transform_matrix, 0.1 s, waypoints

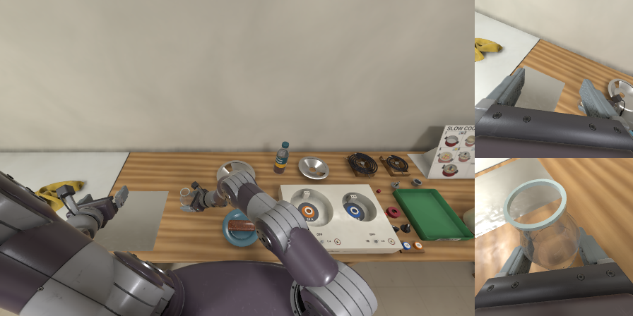R 478 243 47, 25 77 -59, 95 -32 0, 72. L 330 412 359, 82 26 -50, 30 -95 0, 94. Base. Head 0 49. Camera 20 2 889, 66 0 -75, 0 -100 0
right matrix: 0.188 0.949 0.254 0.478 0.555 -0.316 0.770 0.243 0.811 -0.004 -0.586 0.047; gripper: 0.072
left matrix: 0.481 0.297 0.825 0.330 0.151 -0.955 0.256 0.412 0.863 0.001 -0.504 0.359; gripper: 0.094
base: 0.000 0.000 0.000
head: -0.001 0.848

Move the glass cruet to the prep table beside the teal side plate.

right matrix: 0.188 0.948 0.258 0.478 0.556 -0.319 0.768 0.243 0.810 -0.001 -0.587 0.040; gripper: 0.059
left matrix: 0.480 0.297 0.825 0.330 0.150 -0.955 0.256 0.411 0.864 0.001 -0.503 0.360
head: -0.012 0.847
